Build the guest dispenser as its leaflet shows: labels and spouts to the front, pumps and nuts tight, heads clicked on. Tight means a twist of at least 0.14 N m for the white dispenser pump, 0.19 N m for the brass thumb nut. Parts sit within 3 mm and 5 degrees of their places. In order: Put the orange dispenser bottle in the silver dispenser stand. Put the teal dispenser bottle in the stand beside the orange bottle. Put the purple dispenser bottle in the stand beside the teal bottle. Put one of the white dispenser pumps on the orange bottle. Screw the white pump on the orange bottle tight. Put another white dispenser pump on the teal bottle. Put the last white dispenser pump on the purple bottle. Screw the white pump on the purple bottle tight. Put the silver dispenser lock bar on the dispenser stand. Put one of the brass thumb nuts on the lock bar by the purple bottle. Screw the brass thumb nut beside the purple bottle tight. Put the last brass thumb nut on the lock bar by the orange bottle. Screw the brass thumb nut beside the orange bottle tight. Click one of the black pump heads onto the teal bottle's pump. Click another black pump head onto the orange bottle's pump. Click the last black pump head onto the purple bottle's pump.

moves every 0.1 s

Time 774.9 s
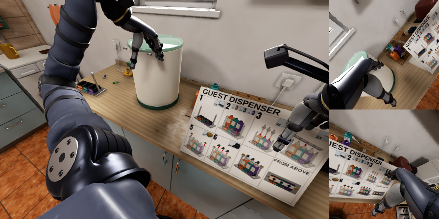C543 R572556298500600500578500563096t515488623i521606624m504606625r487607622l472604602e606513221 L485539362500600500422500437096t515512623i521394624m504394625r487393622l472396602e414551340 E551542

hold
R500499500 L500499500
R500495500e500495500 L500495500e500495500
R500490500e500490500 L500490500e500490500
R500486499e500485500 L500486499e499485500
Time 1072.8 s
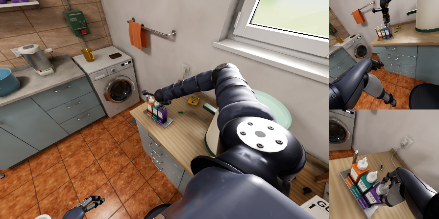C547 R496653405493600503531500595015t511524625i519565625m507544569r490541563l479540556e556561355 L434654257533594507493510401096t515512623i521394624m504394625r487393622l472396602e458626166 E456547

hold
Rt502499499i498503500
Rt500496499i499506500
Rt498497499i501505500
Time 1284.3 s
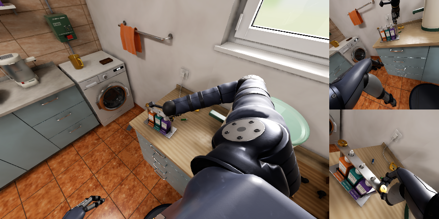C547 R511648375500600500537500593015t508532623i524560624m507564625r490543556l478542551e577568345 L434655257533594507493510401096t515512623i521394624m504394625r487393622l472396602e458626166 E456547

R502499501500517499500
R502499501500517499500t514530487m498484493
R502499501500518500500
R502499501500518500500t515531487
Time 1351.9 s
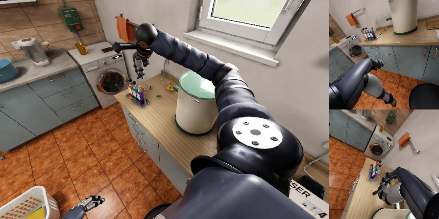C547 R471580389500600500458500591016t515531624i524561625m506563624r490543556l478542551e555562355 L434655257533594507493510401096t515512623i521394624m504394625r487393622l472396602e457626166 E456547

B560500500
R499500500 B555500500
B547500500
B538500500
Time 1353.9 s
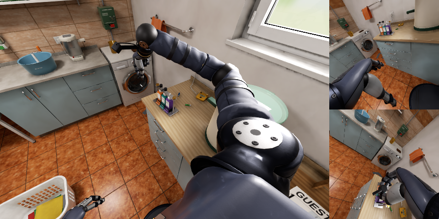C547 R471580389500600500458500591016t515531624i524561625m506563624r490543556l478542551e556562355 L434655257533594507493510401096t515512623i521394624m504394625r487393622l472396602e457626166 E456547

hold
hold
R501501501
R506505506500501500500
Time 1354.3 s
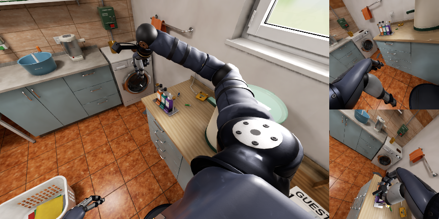C547 R471580389500600500458500591016t515531624i524561625m506563624r490543556l478542551e555562355 L434655257533594507493510401096t515512623i521394624m504394625r487393622l472396602e457626166 E456547

R514510513500503500500
R523517520500506500500
R528523526500508500500
R532530531500510499500
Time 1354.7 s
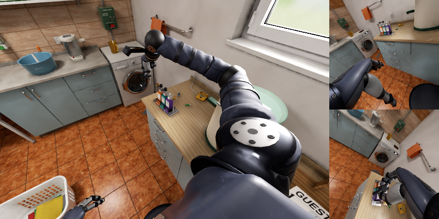C547 R479587398500600500465500594016t515531624i524561625m506563624r490543556l478542551e562563353 L434655258533594507493510401096t515512623i521394624m504394625r487393622l472396602e457626166 E456547

R533535534499512499500
R531540534500514500500
R530543534500516500500
R527546532500517500500
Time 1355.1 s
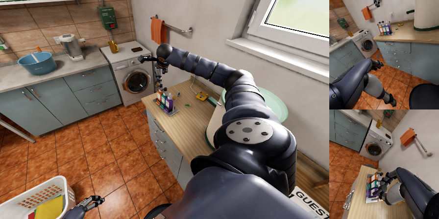C547 R494604412501600499485501599016t515531624i524561625m506563624r490543556l478542551e568566350 L434655258533594507493510401096t515512623i521394624m504394625r487393622l472396602e457626166 E456547

R525547531501517500500e496511499
R523548530501517500500e492512500
R521547528501516500500e488513501
R518542523501513500500e487515500
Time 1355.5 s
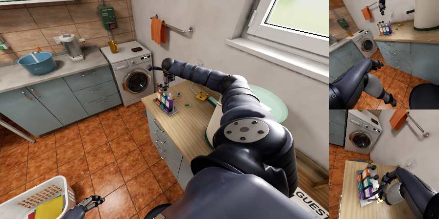C547 R504625426500600499511501599016t515531624i524561625m506563624r490543556l478542551e564571350 L434655257533594507493510401096t515512623i521394624m504394625r487393622l472396602e457626166 E456547

R515534518502510500500e489513500
R511525512501506500500
R507517508501503500500
R503509504
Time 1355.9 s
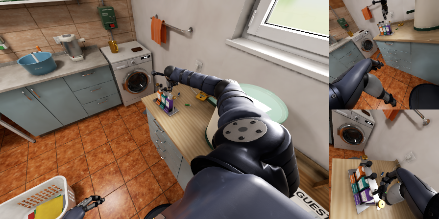C547 R510637432500600500521500598016t515531624i524561625m506563624r490543556l478542551e560576350 L434654257533594507493510401096t515512623i521394624m504394625r487393622l472396602e457626166 E456547

hold
hold
R500499499
hold
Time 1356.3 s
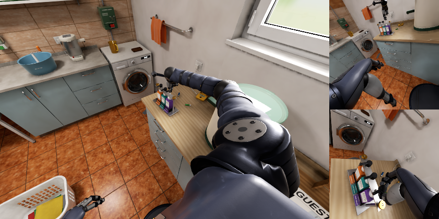C547 R510638432500600500521500598016t515531624i524561625m506563624r490543556l478542551e560576350 L434654258533594507493510401096t515512623i521394624m504394625r487393622l472396602e457626166 E456547

hold
hold
R500501500t502524491i498488497m500489496
R499503500500499500500t502526490i498488496m500488495
R499505499t503526490i498487496m500487495
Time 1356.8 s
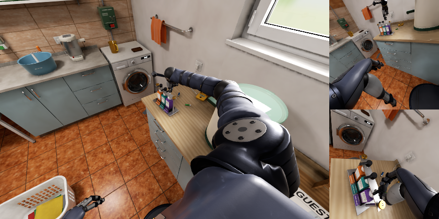C547 R510638432500600500521500598015t514532624i524561625m506563625r490543556l478542551e560576350 L434654257533594507493510401096t515512623i521394624m504394625r487393622l472396602e457626166 E456547

R500505498500499501500i497486495
R500505499
R500505500500499500500
R500505500
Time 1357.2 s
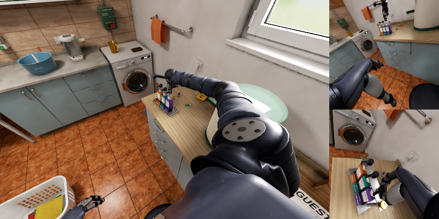C547 R509641432499600500519500598015t514532624i523561625m507563625r490543556l478542551e560577350 L434654258533594507493510401096t515512623i521394624m504394625r487393622l472396602e457626166 E456547

R500505500
R500504500
R500504500
R500505500
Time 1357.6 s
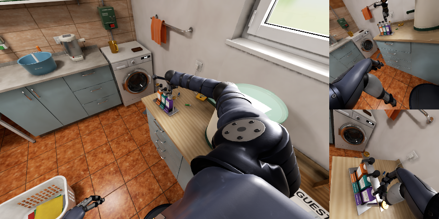C547 R510643432500600500519500598015t514532624i523561625m507563625r490543556l478542551e560578349 L434654257533594507493510401096t515512623i521394624m504394625r487393622l472396602e457626166 E456547

R500505499
R501507499
R501509500500500500500
R501510500
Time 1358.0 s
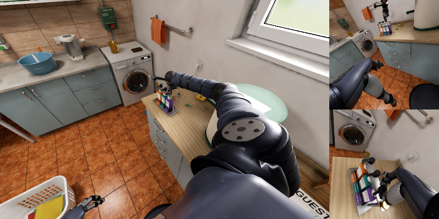C547 R509643433499600501519499598015t514532624i523561625m507563625r490543556l478542551e560578350 L434655258533594507493510401096t515512623i521394624m504394625r487393622l472396602e457626167 E456547

hold
R501509500
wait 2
R501506500
R501502500
R501500500t505527489i498487495
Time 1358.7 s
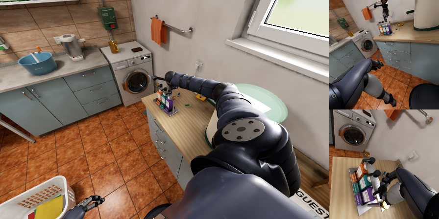C547 R509643432499600501519499598015t514532624i523561625m507563625r490543556l478542551e560578350 L434654258533594507493510401096t515512623i521394624m504394625r487393622l472396602e457626167 E456547

R501497500
R501497500
hold
hold
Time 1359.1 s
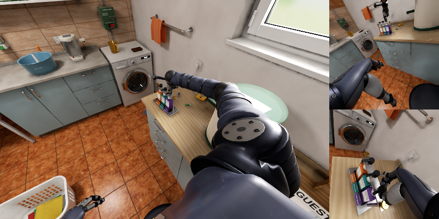C547 R510642432499600501519500598015t515532624i523561625m507563625r490543556l478542551e560578349 L434654257533594507493510401096t515512623i521394624m504394625r487393622l472396602e457626166 E456547

hold
Rt503520493i498490497m499490496
Rt501507498i499497499m500496499
Rt500499500i500501500m500501500
Rt500498500i500502500m500502500
Rt500497500i500503500m500503500
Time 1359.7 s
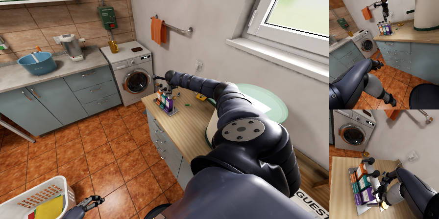C547 R510642432499600501519500598020t515530624i524563625m507565625r490543556l478542551e560578349 L434654258533594507493510401096t515512623i521394624m504394625r487393622l472396602e457626166 E456547

Rt500497500i500504500m500504500
Rt500492500i500508500m500508500r500498504l500498504
Rt500494500i500506500m500505500r500499503l500499503
Rr500498506l501498505
